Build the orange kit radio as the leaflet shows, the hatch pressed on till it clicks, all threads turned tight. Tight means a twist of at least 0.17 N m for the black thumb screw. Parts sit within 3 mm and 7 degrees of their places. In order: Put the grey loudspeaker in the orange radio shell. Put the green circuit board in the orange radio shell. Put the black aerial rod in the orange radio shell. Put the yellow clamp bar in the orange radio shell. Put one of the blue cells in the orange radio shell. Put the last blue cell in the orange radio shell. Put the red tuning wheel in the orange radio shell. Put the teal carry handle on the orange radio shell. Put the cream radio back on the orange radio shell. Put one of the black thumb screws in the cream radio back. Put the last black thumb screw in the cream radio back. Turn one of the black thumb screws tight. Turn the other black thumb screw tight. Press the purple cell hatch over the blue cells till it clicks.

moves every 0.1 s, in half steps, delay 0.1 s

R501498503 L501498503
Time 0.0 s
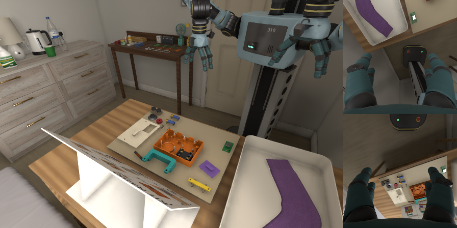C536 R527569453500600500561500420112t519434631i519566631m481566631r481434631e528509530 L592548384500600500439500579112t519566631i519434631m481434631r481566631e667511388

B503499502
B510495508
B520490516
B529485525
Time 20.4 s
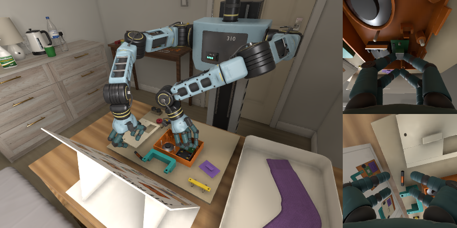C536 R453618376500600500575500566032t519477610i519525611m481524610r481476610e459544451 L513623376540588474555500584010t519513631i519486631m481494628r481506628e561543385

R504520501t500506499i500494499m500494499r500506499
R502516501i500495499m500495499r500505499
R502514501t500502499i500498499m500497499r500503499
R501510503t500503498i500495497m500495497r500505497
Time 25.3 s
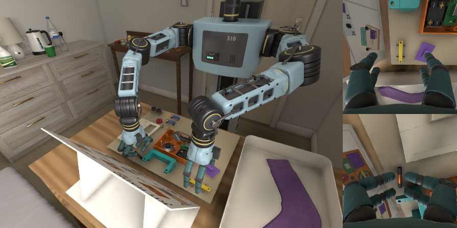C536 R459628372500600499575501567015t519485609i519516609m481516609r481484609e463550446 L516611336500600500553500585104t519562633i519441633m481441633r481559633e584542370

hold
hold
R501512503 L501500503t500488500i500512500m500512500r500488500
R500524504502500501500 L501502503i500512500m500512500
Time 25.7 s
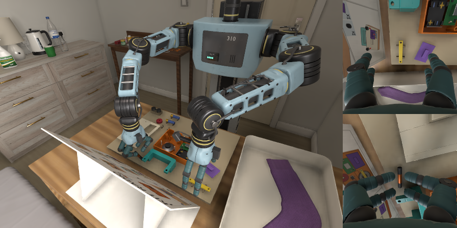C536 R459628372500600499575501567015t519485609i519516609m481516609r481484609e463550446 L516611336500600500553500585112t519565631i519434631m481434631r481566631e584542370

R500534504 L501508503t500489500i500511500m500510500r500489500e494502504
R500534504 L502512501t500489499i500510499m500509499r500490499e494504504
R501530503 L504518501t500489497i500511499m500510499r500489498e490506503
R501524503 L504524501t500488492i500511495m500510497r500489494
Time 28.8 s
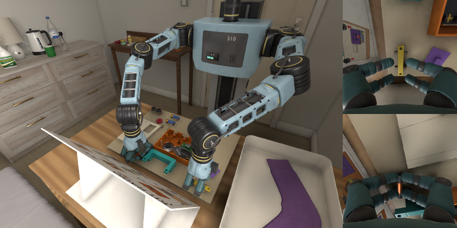C536 R459635372500600500575500567002t519491607i519509607m481509607r481491607e465555445 L516627336500600500553500585019t519518609i519483609m481482609r481518609e582550371

R501484503t500510493i500485488m500485488r500516487
R501466503t500509494r500514489
R503444503500498500500t500509493i500485488m500485488r500515488
R510432508i500485487m500485487r500515487e486458508
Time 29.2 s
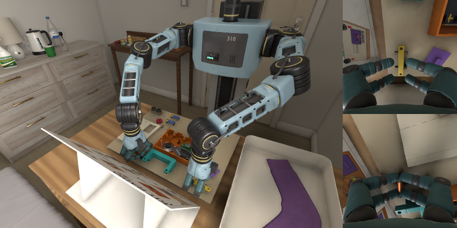C536 R459633372500600500575500567000t519492607i519508607m481508607r481492607e465553445 L516627336500600500553500585019t519518609i519483609m481482609r481518609e582550371

R532444518500494500500e482458515
R557466532501488498500e478464520
R591484549501480498500e476468525
R619494563501474498500e478468524
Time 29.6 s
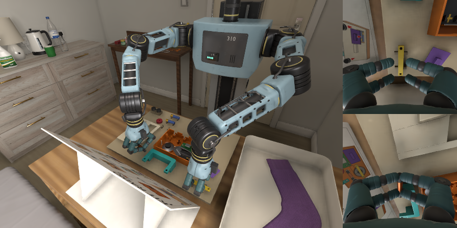C536 R464625375500600500572500570000t519492607i519508607m481508607r481492607e461547448 L516626336500600500553500585019t519518609i519483609m481482609r481518609e582550371

R637498572500470500500
R641500575503470499500
R622500567503472499500
R596502552503478499500
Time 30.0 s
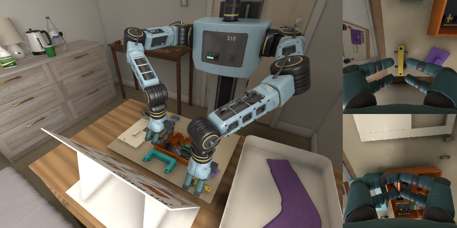C536 R485624385499600500560501580000t519492607i519508607m481508607r481492607e458541451 L516627336500600500553500585019t519518609i519483609m481482609r481518609e582550371

R562504534501486498500
hold
R514504507
R505504504
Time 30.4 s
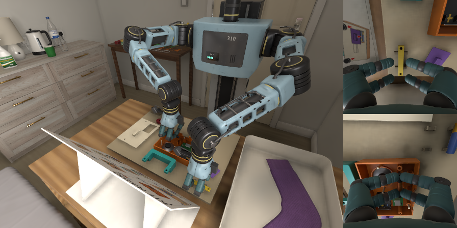C536 R494625390500600500554500584000t519492607i519508607m481508607r481492607e458540451 L516627336500600500553500585019t519518609i519483609m481482609r481518609e582550371

R503504503
hold
R501502503
hold
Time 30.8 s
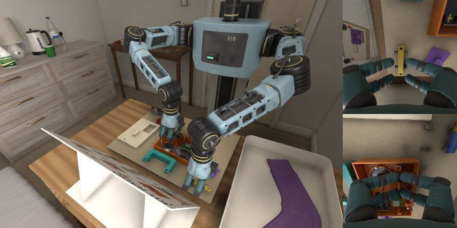C536 R495626391500600500554500584000t519492607i519508607m481508607r481492607e458540451 L516627336500600500553500585019t519518609i519483609m481482609r481518609e582550371

hold
hold
R502500501 L503512503
R503502499 L505524504
R503504497 L505532504
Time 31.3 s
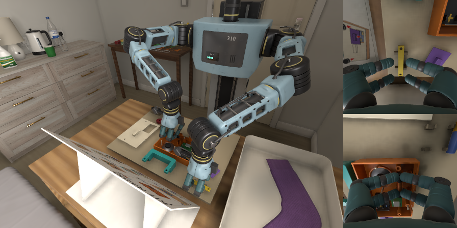C536 R495626391500600500554500584000t519492607i519508607m481508607r481492607e458540451 L516627336500600500553500585019t519518609i519483609m481482609r481518609e582550371

R503508497 L505532504499502502500
R503510499 L505528504
R502514501 L503524503
R502514501 L503516503500500500500
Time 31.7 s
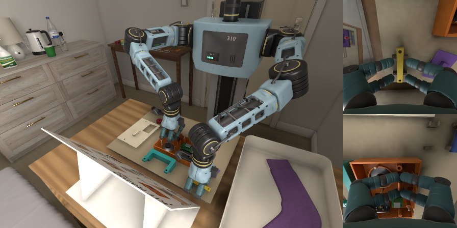C536 R495627390500600500554500584000t519492607i519508607m481508607r481492607e459541450 L517633336500600500554500584019t519518609i519483609m481482609r481518609e582553371

R501512503 Li500499501
hold
R500504500 Li500499502
Li500498503
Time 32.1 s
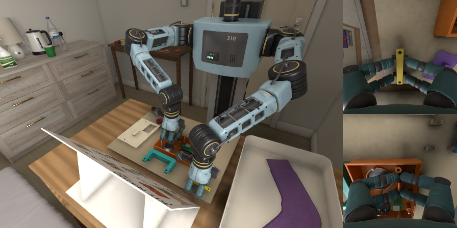C536 R495629390500600500554500584000t519492607i519508607m481508607r481492607e459542450 L517633336499600500554501584018t519518609i519483607m481482609r481518608e581554371

Lr500501501
hold
Lt500501501i500498504
hold
Li500497505r500501502
R500500500
hold
Lt500501500i500496505
hold
Rt500509493m500485485r500515486
Li500495505
Lt500499500
Li500495506
L500506504
L500500504i500494506
L498496506
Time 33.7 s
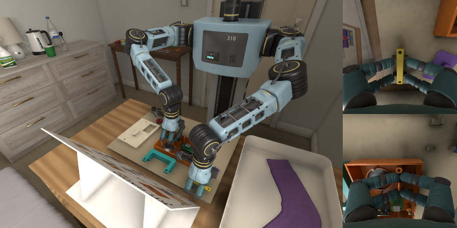C536 R495629390500600500554500584000t519492607i519508607m481508607r481492607e459543450 L517633336499600500554501584018t519518609i519483608m481482609r481518609e582554371

L498494506
Li500494505r500500499
R500498500500502500500 Li500500499
Li500503496
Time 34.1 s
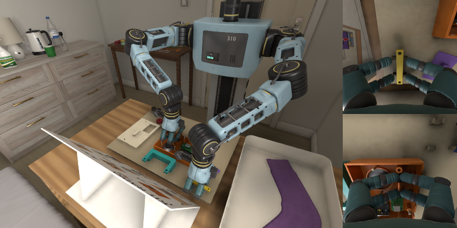C536 R495629390500600500554500584000t519492607i519508607m481508607r481492607e459543450 L516633337499600500554500584023t519518609i519478613m481482609r481519610e581553371

Li500504496
hold
hold
Rt500505497i500492494m500492493r500509493 Lt500495500i500506499m500505500r500495500
Rt500500499i500500499m500500501r500500501 L502498501500498500500
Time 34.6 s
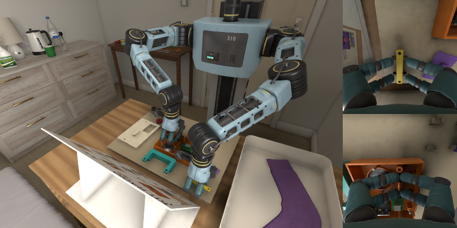C536 R495629390500600500554500584000t519492607i519508607m481508607r481492607e459543450 L516632337500600500554500584020t519518609i519481610m481482609r481518609e581553371

Rt500498500i500502500m500502500r500498500 L502498501500500500500t500495500i500505500m500505500r500495500
R499498502t500496500i500504500m500504500r500495500 Lt500495500i500505500m500505500r500495500
R499484502i500504500 Lt500495500i500505500m500505500r500495500
R501462503r500497500 Lt500495500i500505500m500505500r500495500
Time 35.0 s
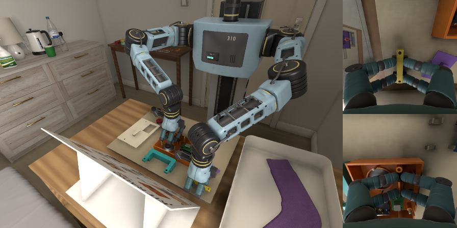C536 R495629390500600500554500584004t519490607i519510607m481510608r481490607e459542450 L516632337500600500554500584008t519512609i519487609m481487609r481513609e581553371

R502430511499500497500t500498501i500502501m500502501r500498501 Lt500499500i500501500m500501500r500499500
R505406525496500494500t500498501i500502501m500502501r500498501 Lt500499498i500502498m500502498r500498498
R509414557492498488500t500498501m500502501 Lt500499498i500503497m500502498r500498498
R512434590486498480500i500502501m500502501r500499501 L500500504m500502498r500497497
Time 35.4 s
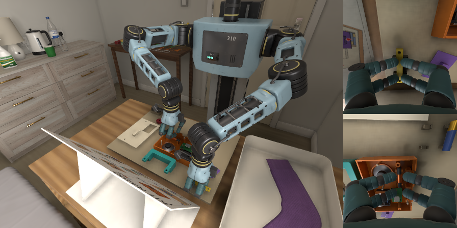C536 R495621391501600499555500584010t519487608i519513608m481513608r481487608e457538453 L516632337500600500554500584002t519509609i519490609m481490609r481510609e581553371

R516462625483498472500t500499501r500499501 L499486508t500497499i500504498m500503499r500497499
R519480650479498465500i500501501e430508666 L494470515
R521490655480498463500 L484454530e496468499
R525494646481498465500 L472448552m500504498r500497498
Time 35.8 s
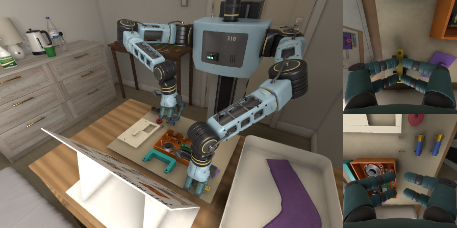C536 R497612407513599490554501584013t519485609i519515608m481515609r481485609e447535472 L516630337500600500554500584002t519509609i519490609m481491609r481509608e581552371

R522496615484498473500 L458460580
R517498581491500479500 L442476604
R512500547494500487500 L431490622
L424496630e441494532
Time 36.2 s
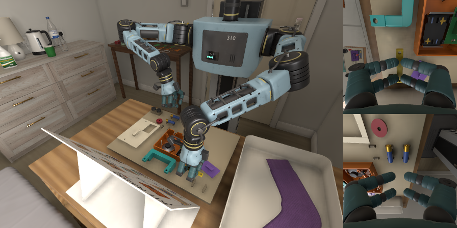C536 R500611426529594481553501585014t519485609i519515609m481515609r481485609e442540497 L510624348500600500554500584002t519509609i519490609m481491609r481509609e580547372

R505500508 L424498632e436496540
L427498629e435498544
L439500614e442502542
L451500593
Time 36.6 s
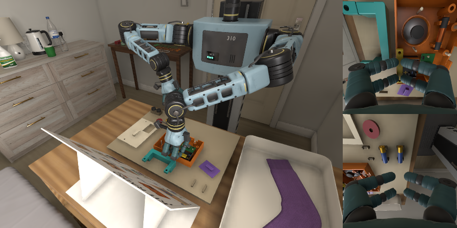C536 R501612429532593480553500585014t519485609i519515609m481515609r481485609e442541501 L497624368500600499554500584002t519509609i519490609m481491609r481509609e570546377

L469500561
L482500536
L492502516
L497504508
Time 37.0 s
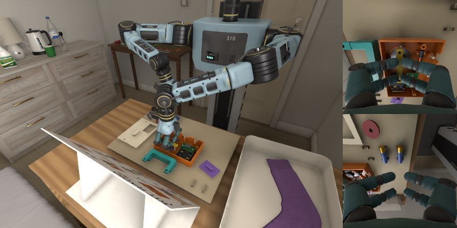C536 R501612429532593480553500585014t519485609i519515609m481515609r481485609e442541501 L491624380500600500554500584002t519509609i519490609m481491609r481509609e564546382

L501504503
hold
hold
L504500501
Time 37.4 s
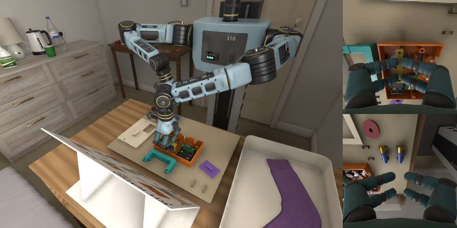C536 R501612429532593480553500585014t519485609i519515609m481515609r481485609e442541501 L490624381500600500554500584002t519509609i519490609m481491609r481509609e564547383

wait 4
L504498500
hold
hold
L503500499
hold
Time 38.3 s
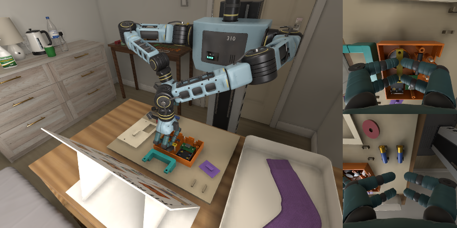C536 R501612429532593480553500585014t519485609i519515609m481515609r481485609e442541501 L490625381500600500554500584002t519509609i519490609m481491609r481509609e564547382

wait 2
Rm500501501
Rt500494508i500506508m500506508r500494508
Rt500480519i500521519m500521519r500479519
Rt500463522i500539522m500539522r500461522 Lt500497498m500504497r500498499
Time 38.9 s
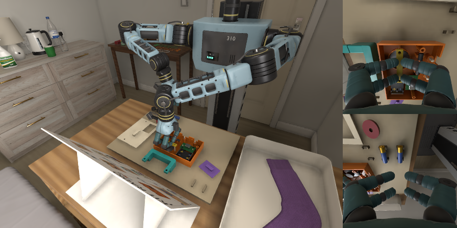C536 R501612429532593480553500585020t519482614i519518613m481518613r481482613e442541501 L490625380500600500554500584002t519509609i519490609m481491609r481509609e564547382

Rt500458513i500541515m500540515r500459515
Rt500471504i500533505m500533505r500467505
Rt500484499
hold
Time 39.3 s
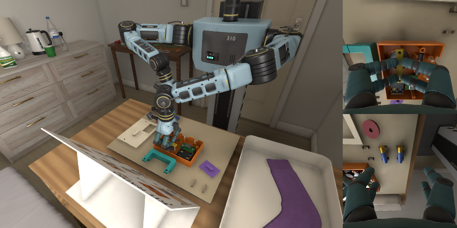C536 R501612429532593480553500585107t519438632i519561632m481561632r481439632e442541501 L490625380500600500554500584002t519509609i519490609m481491609r481509609e564547382

hold
Rt500506500i500494500m500495500r500506500 L502502501
R502500501t500512500i500488500m500488500r500512500 L500504500
R502502501t500511500i500489500r500512500 L500508500
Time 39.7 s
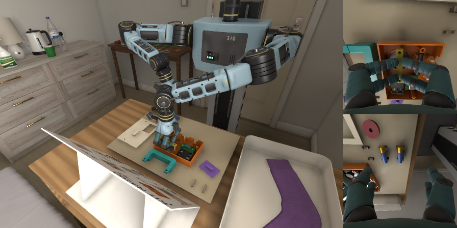C536 R501612429532593480553500585109t519438632i519562632m481563632r481438631e442541501 L490625380500600500554500584002t519509609i519490609m481491609r481509609e564547382

R504506501t500511499i500489499m500490499r500511499 L500510500
R504508501t500511500i500489500m500490500r500511500 L502512501
R506510502t500511500i500489500m500489500r500511500 L504512501
R504512501t500512500i500488500m500489500r500512500 L504512501
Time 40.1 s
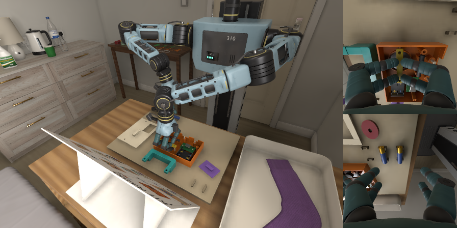C536 R501613429532593480553500585080t519453631i519549631m481550631r481452631e442541501 L490626380500600500554500584002t519509609i519490609m481491609r481509609e563548383

R504514501t500511500i500489500m500489500r500511500 L502510501
R504516501501500503500t500511500i500489500m500489500r500511500 L502506501
R504516501t500512500i500488500m500489500r500512500
R502516501t500512500i500488500m500488500r500512500
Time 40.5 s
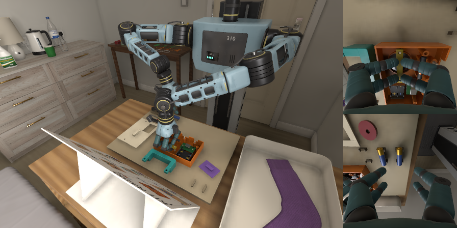C536 R501615429532593480553500585053t519466631i519536631m481537631r481465631e442542500 L490628380500600500554500584002t519509609i519490609m481491609r481509609e563549383

R502514501500500500500t500512500i500488500m500488500r500512500
R502512501t500506500i500489500m500487500r500511500
R502508501t500505500i500494500m500494500r500506500
R502506501i500495500m500494500r500504500
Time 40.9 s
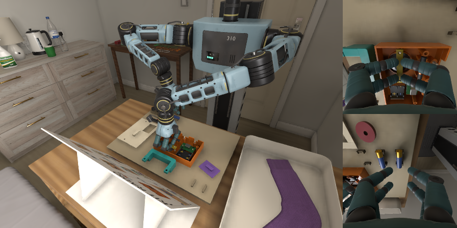C536 R501617429531593480553500585028t519479631i519522632m481523632r481478631e442543499 L490628380500600500554500584002t519509609i519490609m481491609r481509609e563549383

Rt500505498i500494498m500495498r500505498
R502504501t500501500i500498500m500497500r500501500
Rm500499500
hold
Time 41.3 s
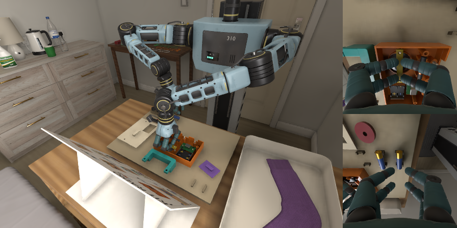C536 R501618429531593480553500585020t519482631i519518631m481519631r481481631e441543499 L490628380500600500554500584002t519509609i519490609m481491609r481509609e563549383

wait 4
R504500500
hold
hold
Li500503498m500505496
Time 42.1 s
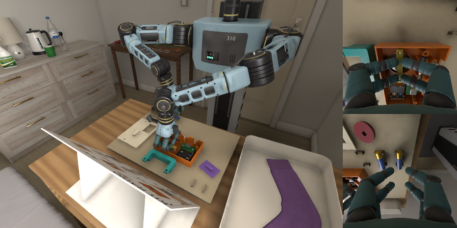C536 R501618429531593480553500585022t519481631i519519631m481519631r481480631e441543499 L490628380500600500554500584002t519509609i519490609m481491609r481509609e563549383

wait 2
R502512501 Lt500498499i500502499m500502498r500499499
R502524501 Lt500500501i500500501m500500501r500499500
R502532501 Lt500502500i500498500m500498500r500502500
R502532501 L504498500t500505500i500495500m500495500r500505500
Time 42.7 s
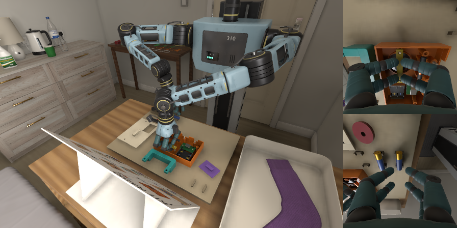C536 R501620429532593480553500585022t519481631i519519631m481519631r481480631e441544498 L490628381500600500554500584002t519509609i519490609m481491609r481509609e563549383

R502530501 L504484500t500509500i500492500m500492500r500508500
R502524501 L504458500500498500500m500494500
R502516501 L516418497500492500500t500504500i500496500
L534382489500482500500i500499500e541426470
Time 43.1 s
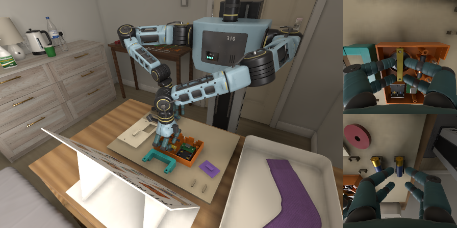C536 R501625429532593480553500585022t519481631i519519631m481519631r481480631e441546497 L490626380500600500554500584016t519516609i519484609m481484609r481515609e564548383

L566360477500464500500e570406455
L598358466500446500500e600402448
L630386454501428498500e625416446
L650420447501416498500e640434451
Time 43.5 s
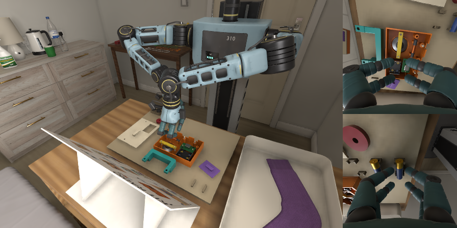C536 R501626429532593480553500585022t519481631i519519631m481519631r481480631e441546496 L497607377499600499540501592018t519518609i519483609m481483609r481517609e573535376

L662456443501408496500e648454459
L665480441501404496500e650470470
L666492442503404497500e650482481
L665498441503404497500
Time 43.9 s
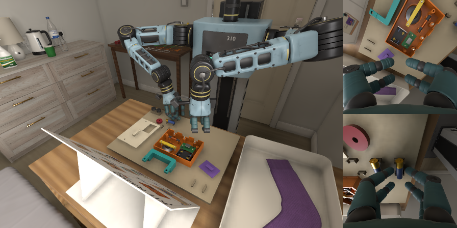C536 R501626429532593480553500585022t519481631i519519631m481519631r481480631e441546497 L521597368499600499494501600018t519518609i519483609m481483609r481517609e596526369

L665500441503404497500
L660500442503404497500
L648500446503410497500
L631500451501420496500e608516525
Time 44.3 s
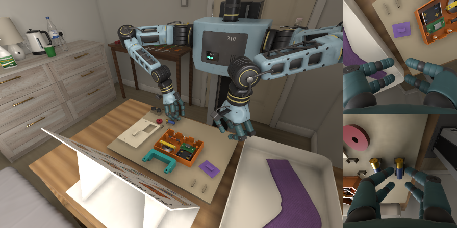C536 R501626429532593480553500585022t519481631i519519631m481519631r481480631e441546497 L546597359500600500445500584018t519518609i519483609m481483609r481517609e621526369

L603502464501438496500e579512523
L572502473501456496500
L542500486
L522500493501488498500
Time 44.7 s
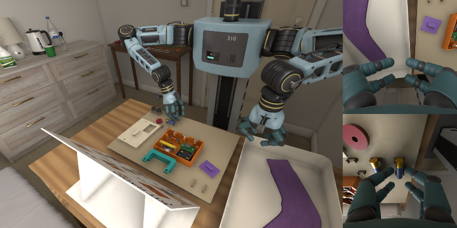C536 R502626429531593480553500585022t519481631i519519631m481519631r481480631e441546497 L564597352500600502418499558018t519518609i519483609m481483609r481517609e636528372

L509500499
hold
hold
hold
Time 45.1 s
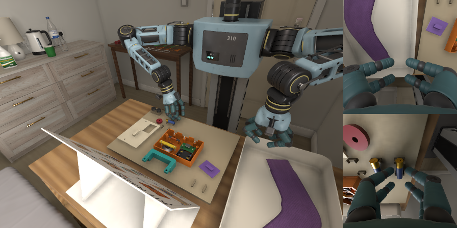C536 R501626429531593480553500585022t519481631i519519631m481519631r481480631e441546496 L567597351501600502416500553018t519518609i519483609m481483609r481517609e638529373

hold
hold
L499498502
R499500502
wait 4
Lt500505507i500495507m500494507r500505507
Lt500519518i500480519m500480519r500520519
Lt500535521i500462522m500462522r500538522
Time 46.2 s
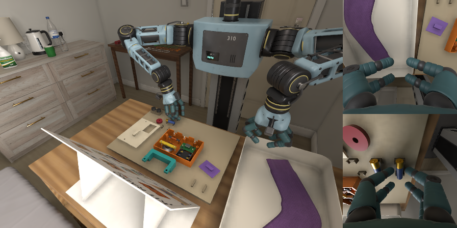C536 R501626429531593480553500585022t519481631i519519631m481519631r481480631e441546497 L566597351501600502416500554024t519521614i519480613m481480612r481520612e638529373

Lt500540514i500461516m500461516r500539516
Lt500527505i500468505m500468505r500532505
Lt500515500
hold
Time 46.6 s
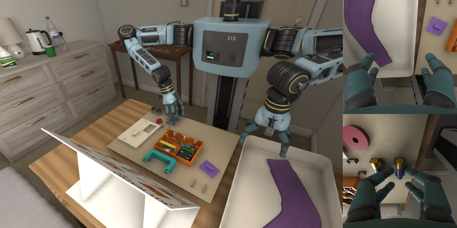C536 R501626429531593480553500585022t519481631i519519631m481519631r481480631e441546497 L566597351501600502416500554107t519562632i519439632m481439632r481561632e638529373

hold
Rt500506500i500494500m500495500r500506500 Lt500495500i500506500m500506500r500494500
Lt500488500i500512500m500512500r500488500
Rt500506500i500494500m500495500r500506500 Li500511500m500512500r500488500
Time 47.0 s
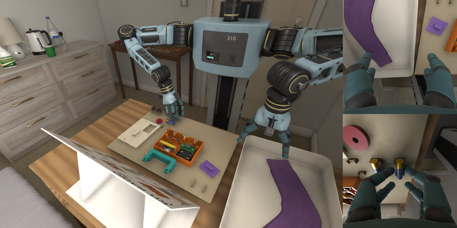C536 R501626429531593480553500585016t519484631i519517631m481517631r481483631e441546497 L566597351501600502416500554109t519563632i519437632m481437631r481563631e638529373

R502498501500502500500t500502499i500497499m500497499r500503499 Lt500490499i500510499m500511499r500489499
Rt500506497i500490496m500491496r500509496 Lt500490500i500510500m500511500r500489500
Rt500511495i500483492m500485493r500515493 Lt500489500i500511500m500512500r500488500
Rt500513495i500480491m500483492r500517492 Lt500489500i500512500m500512500r500488500
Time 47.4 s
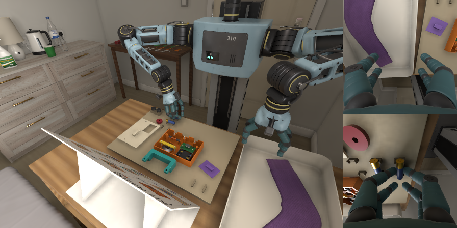C536 R501626429531593480554500584009t519487631i519513631m481510629r481490629e441546497 L566597351501600502416500554082t519548631i519450631m481452631r481549631e638529373

R499500502t500512495 L500500500t500489500i500511500m500512500r500488500
Lt500489500i500511500m500512500r500488500
R499498502i500481491m500490495 Lt500489500i500511500m500512500r500488500
R501484503 Lt500488500i500512500m500512500r500488500
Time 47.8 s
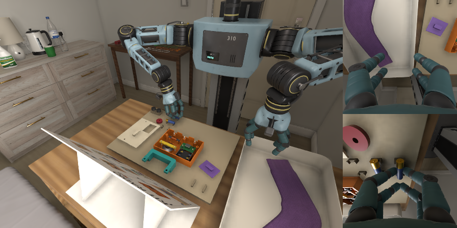C536 R501626429531593480554500584008t519488630i519513631m481506628r481494628e441546497 L566597351501600502416500554055t519535632i519463631m481465631r481535631e638529373

R502466501500498500500 L501500503501500498500t500495500i500511500m500505500r500495500
R501448496500490500500 Lt500495500i500506500m500505500r500495500
R502438488503478499500e500470489 Lt500497499i500503499m500503499r500496499
R504450472505454498500 Lt500492498i500508498m500510498r500490498
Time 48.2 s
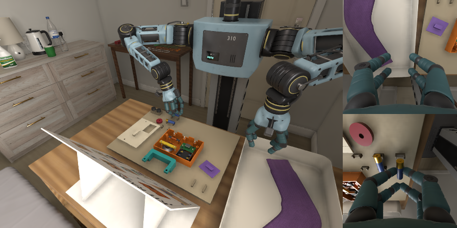C536 R501621429532593481552500585008t519488630i519513631m481506628r481494628e441545498 L566597351502600502416500554036t519526632i519474632m481474631r481527631e637528373

R504468455507430498500 Lt500499500i500501500m500501500r500499500
R505486434511400498500
R509494418513378499500
R512496409515362499500 Li500499500
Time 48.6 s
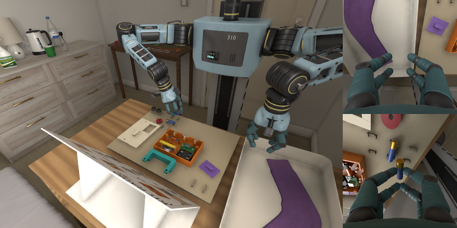C536 R501616422536593499515495599008t519488630i519513631m481506628r481494628e442541487 L566597351502600502416500554031t519524631i519476631m481477631r481523631e637528373

R516496406515356501500 L502498501
R515496407514352503500
R513496407512352507500e626506338
R509498407510352512500
